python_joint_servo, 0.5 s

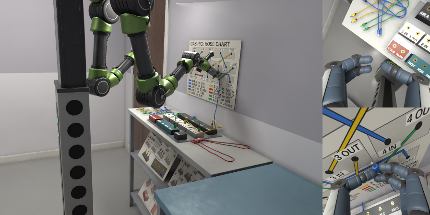R joints -29 13 108 5 -41 117, 675 28 1186, 88 -11 -47, -25 -93 -27, 0, tips 0 -7 128, 12 13 132, -12 1 128. L joints 26 -14 141 27 -110 100, 358 339 1060, 11 33 -94, 48 -84 -24, 16, tips 0 17 129, 12 -16 131, -12 -16 130. Torso joints 744. Base. Camera -215 -1118 1334, 41 88 -24, 91 -42 3
right.servo_j([-0.498, 0.219, 1.890, 0.082, -0.723, 2.040])
right.gripper.move(0.000)
right.move_thumb(0.000, -0.007, 0.128)
right.move_index(0.012, 0.013, 0.132)
right.move_middle(-0.012, 0.001, 0.128)
left.servo_j([0.447, -0.250, 2.459, 0.476, -1.912, 1.753])
left.gripper.move(0.016)
left.move_thumb(0.000, 0.017, 0.129)
left.move_index(0.012, -0.016, 0.131)
left.move_middle(-0.012, -0.016, 0.130)
torso.move(0.744)
base.move(0.000, 0.000, 0.000)

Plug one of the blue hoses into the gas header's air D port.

right.servo_j([-0.501, 0.224, 1.892, 0.076, -0.729, 2.046])
right.gripper.move(0.001)
right.move_thumb(0.000, -0.002, 0.126)
right.move_index(0.012, -0.001, 0.123)
right.move_middle(-0.012, 0.000, 0.127)
left.servo_j([0.466, -0.243, 2.462, 0.506, -1.917, 1.774])
left.move_index(0.012, -0.017, 0.130)
left.move_middle(-0.012, -0.016, 0.131)
